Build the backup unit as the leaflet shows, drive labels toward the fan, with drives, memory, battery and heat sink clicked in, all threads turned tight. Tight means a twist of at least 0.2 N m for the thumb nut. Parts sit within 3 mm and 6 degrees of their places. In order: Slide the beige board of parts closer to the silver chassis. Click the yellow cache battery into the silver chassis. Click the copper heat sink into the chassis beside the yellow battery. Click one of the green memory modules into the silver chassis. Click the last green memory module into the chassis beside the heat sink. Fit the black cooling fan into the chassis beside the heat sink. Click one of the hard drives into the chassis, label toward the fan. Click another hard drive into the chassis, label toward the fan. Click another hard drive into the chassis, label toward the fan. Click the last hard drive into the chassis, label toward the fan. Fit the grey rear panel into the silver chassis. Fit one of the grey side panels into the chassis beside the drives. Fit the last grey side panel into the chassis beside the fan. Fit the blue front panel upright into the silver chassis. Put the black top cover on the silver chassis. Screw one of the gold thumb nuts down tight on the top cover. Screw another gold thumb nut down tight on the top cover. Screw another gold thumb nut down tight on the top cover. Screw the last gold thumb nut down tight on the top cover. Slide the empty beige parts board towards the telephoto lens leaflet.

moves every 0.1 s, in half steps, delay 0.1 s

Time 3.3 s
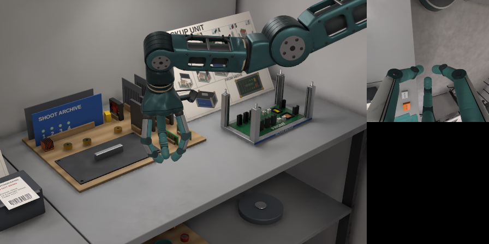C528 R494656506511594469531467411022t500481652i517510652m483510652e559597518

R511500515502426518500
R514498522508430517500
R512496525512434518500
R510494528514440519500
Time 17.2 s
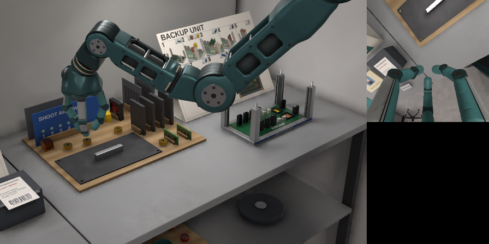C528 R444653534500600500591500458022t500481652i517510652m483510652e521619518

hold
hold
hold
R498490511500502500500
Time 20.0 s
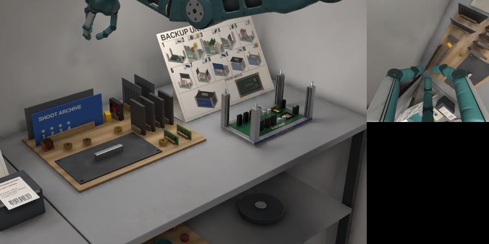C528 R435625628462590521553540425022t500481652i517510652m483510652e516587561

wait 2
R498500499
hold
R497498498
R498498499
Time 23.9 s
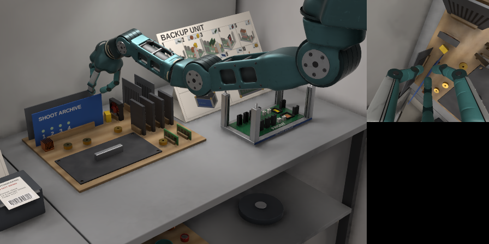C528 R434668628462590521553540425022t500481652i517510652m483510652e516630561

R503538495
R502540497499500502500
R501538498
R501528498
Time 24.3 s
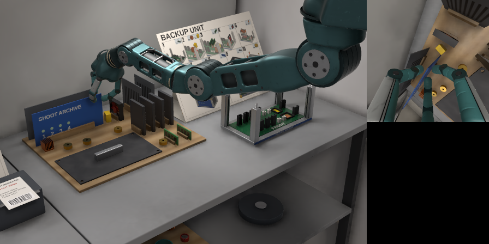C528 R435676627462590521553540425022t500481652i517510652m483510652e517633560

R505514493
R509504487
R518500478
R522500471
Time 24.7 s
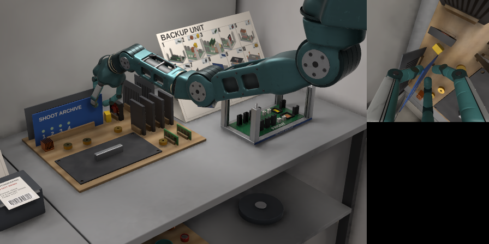C528 R436678626461590521553540425023t500480653i517510652m483510652e518637559

R525502467
R529500462t500509497
R531500458t500511496
R531500458t500513496
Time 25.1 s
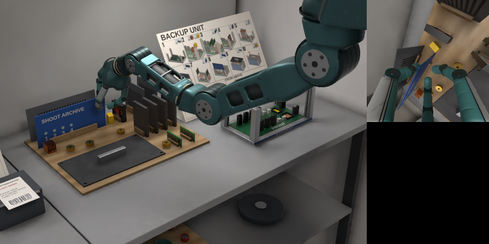C528 R442678619461590521552541425027t500473655i517510652m483510652e524650553

R530500460t500513495
R529502462t500513495
R529502462t500512495
R528500463t500512495
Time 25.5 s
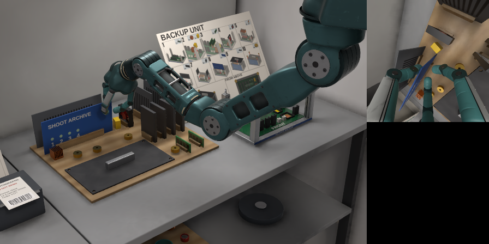C528 R446678613461590521552541425024t500478653i517510652m483510652e527655550

R525500467
R520500470
R516502477t500510496
R512502482
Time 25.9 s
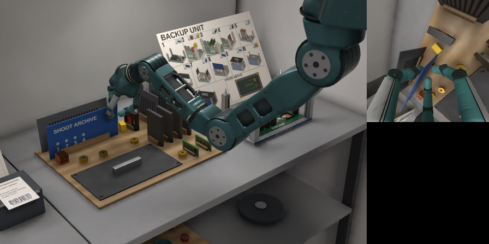C528 R451678607461590521552541425022t500481652i517510652m483510652e530661546

hold
Rt500509496
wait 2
R508500488t500508496
R512500482
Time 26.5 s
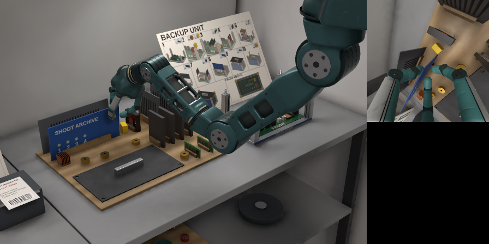C528 R452678606461590521552541425021t500482652i517510652m483510652e531662545

R520502475
R523500470
R527500468
R528502466
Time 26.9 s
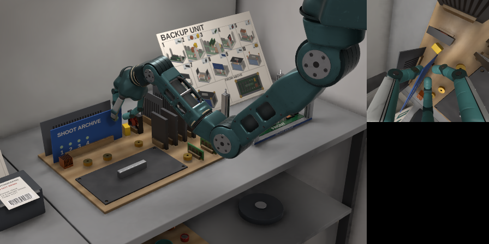C528 R455678602461590521553541425022t500481652i517510652m483510652e534666542

R529502464t500508497
R529500464
R528500466
R525502467
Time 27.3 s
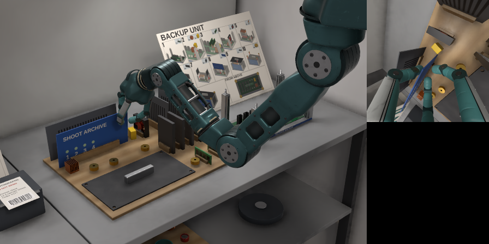C528 R460678596461590521552541425022t500481653i517510652m483510652e537669539

R523502470
R520502475
R516502480
R511500484
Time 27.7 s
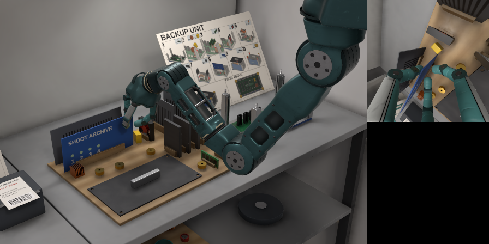C528 R464678591461590521552541425022t500481653i517510652m483510652e541672535

hold
R503502495
R499502502
R495502507
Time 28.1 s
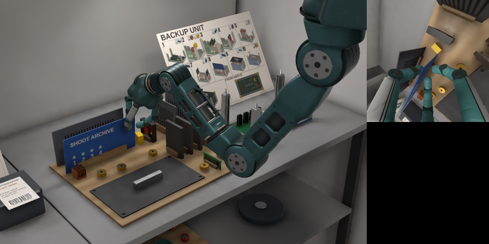C528 R465678590461590521553541425022t500481653i517510652m483510652e541673535

R492500509t500508496
R490500510t500506497
Rt500503498
R498500503
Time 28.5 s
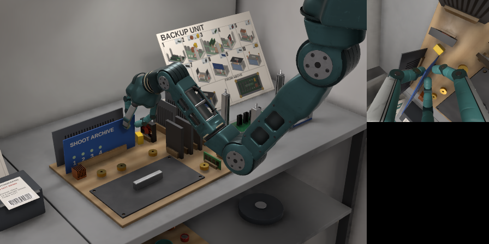C528 R464679591461590521553540425018t500487650i517510652m483510652e540672536

Rt500498501
Rt500497501
R499500502t500495502
R497500505t500495502
R494500505t500493502i503502500m497502500
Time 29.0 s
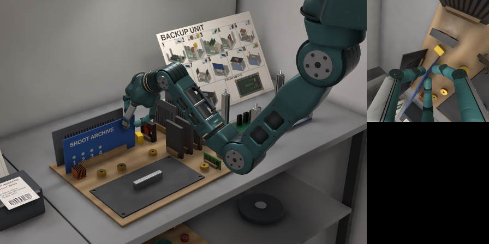C528 R464679592461590521553540425019t500485650i517510652m483510652e540671536

R495500504t500493501i504502500m496502500
hold
hold
R500496500
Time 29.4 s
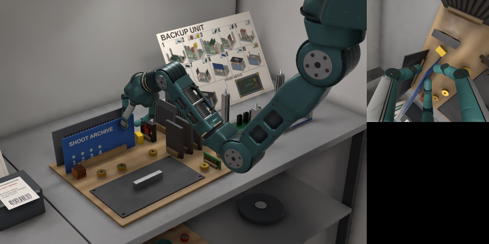C528 R463679593461590521553540425029t500477652i520511652m480511652e539671537

R500484500
R500468500t500497500i503502500m497502500
R500446500t500492500i507504500m493504500
R502426501
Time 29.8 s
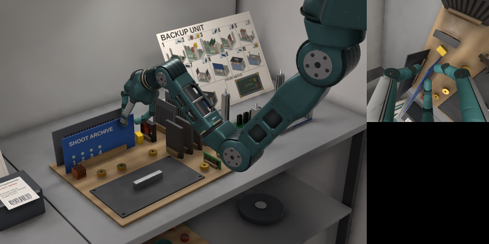C528 R463676593461590521553540425032t500475652i521512652m479512652e538670537

R501406503498502499500
R500396507497504498500
R501388513495506497500
R502386518495506497500
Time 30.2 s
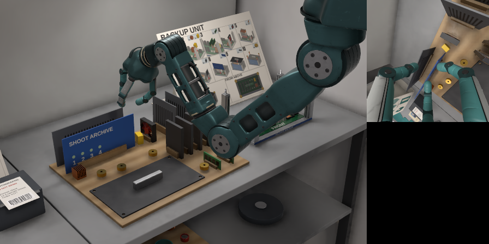C528 R463658593462590521552539424046t500468652i527516652m473516652e530662543

R503386524492510494500
R502388528490514493500
R504392537487518491500
R505400542485522490500
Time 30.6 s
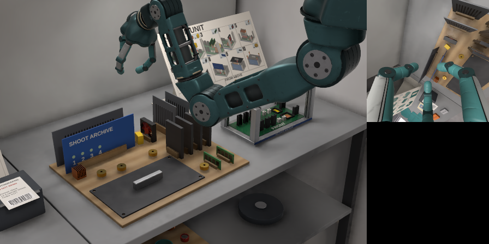C528 R463635598466592518548533419047t500468652i527516652m473516652e519644553

R505420545484524489500
R505442545485526487500
R505470542485528487500
R504494537487528486500
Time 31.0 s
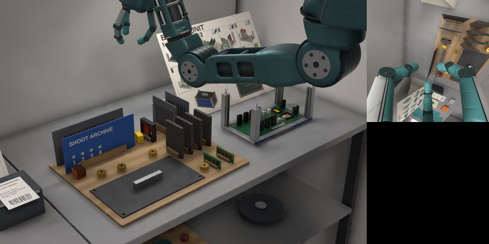C528 R465618607477597512536520409047t500468652i527516652m473516652e513622561

R504522529487526486500
R502544521489524488500
R501570513491524489500
R499592504492522487500
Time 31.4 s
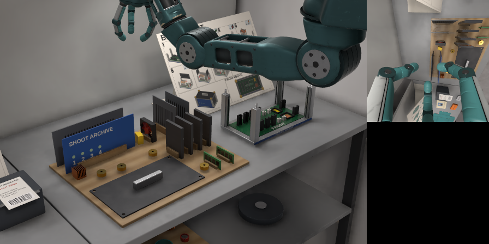C528 R466621613488599506519508402047t500468652i527516652m473516652e512613563

R499608494494520488500
R497614486496516492500
R499616480497512493500
R500612476496508495500
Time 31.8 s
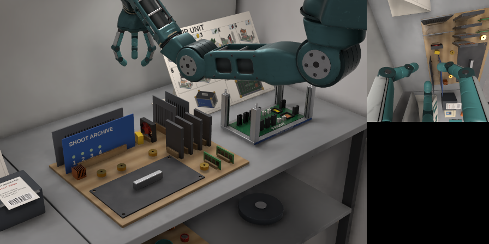C528 R466645612497600502505502400047t500468652i527516652m473516652e513626559

R499610473498506496500
R497610469499504497500
R497608469499504497500
R497602469
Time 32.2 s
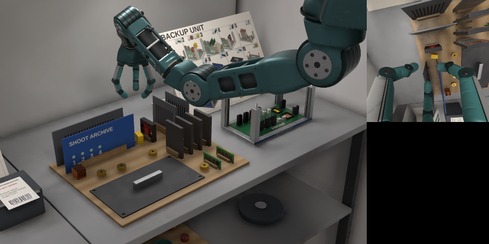C528 R466665607499600500501500400047t500468652i527516652m473516652e515636555

R498588472
R499570477
R500548486
R498532492
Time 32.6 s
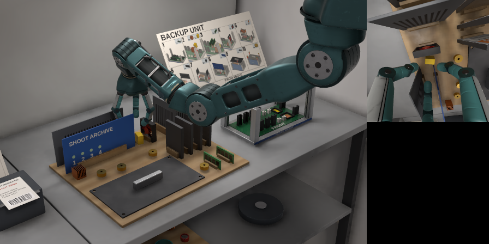C528 R465685601500600500500500400047t500468652i527516652m473516652e518647549

R499516497
hold
R500500500
hold
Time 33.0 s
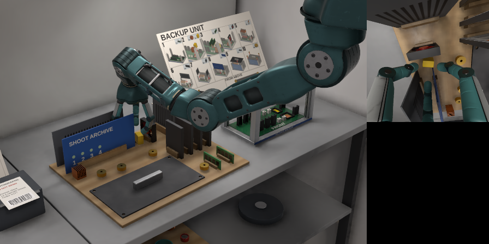C528 R465688600500600500500500400047t500468652i527516652m473516652e519648548

R500502500
R500514500
R501528498t500502500i498499500m502499500
R501534498i498499499m503499499
R500528500t500506498i491495497m509495497
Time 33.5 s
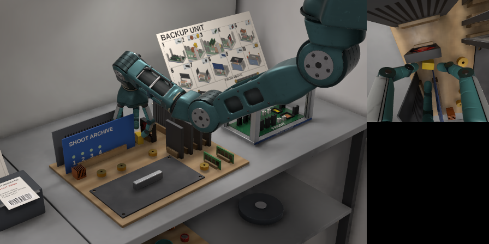C528 R465692600500600500500500400044t500469652i526515652m474515652e519649547

R500516500t500503500i498499500m502499500
Rt500504499i495497499m505497499
Rt500499502i502501502m498501502
Rt500501500i497498500m503498500
Rt500506498i492495497m508495497
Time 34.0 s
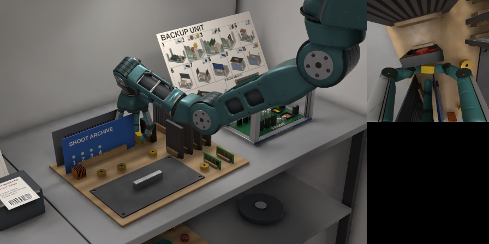C528 R465694600500600500500500400034t500473652i522513651m479512651e520650547

Rt500504500i497498500m503498500
Rt500499501i502501501m502499501
Rt500497501m500500502
Rt500498500m502499501
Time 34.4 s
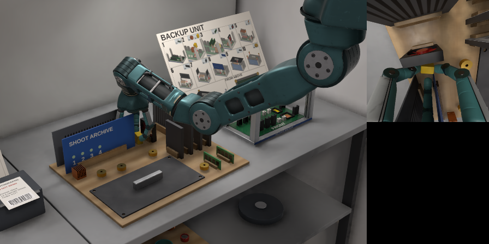C528 R465694600500600500500500400030t500475652i521512652m482510651e520650547

Rm503498500
Rt500506498i495497498m504497498
Rt500511496i487493494m511494494
Rt500504500i497498500m501499500
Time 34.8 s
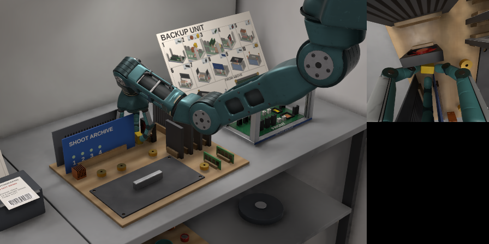C528 R465694600500600500500500400029t500474652i521512652m485509652e520650547

Rt500502500i497498499m502499500
Rt500508497i490494495m506497497
Rt500514493i482490490m514492491
Rt500513494i483490491
